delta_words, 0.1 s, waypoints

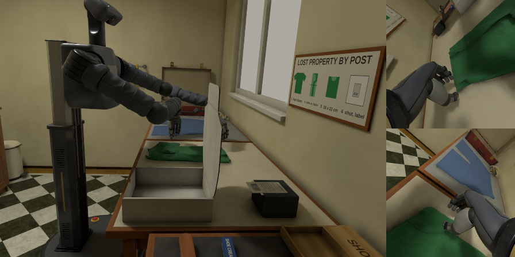R -109 384 1406, 0 100 -5, -7 5 100, 38, tips 15 21 124, 21 74 125, 4 73 125, -13 74 122, -28 76 109. L 161 384 1383, 18 98 -5, -23 9 97, 36, tips 15 -22 124, 21 -72 125, 4 -73 125, -12 -72 122, -28 -75 109. Base. Camera 442, 1 23 97, 100 -5 0

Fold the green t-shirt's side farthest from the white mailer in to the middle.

R left 7 down 10 near 2 tipaway 0 close 5t500504500i500498500m500499500r500499500l500500500 L left 1 down 12 near 6 open 1t500500500i500500500m500500500r500499500l500500500 B500500500
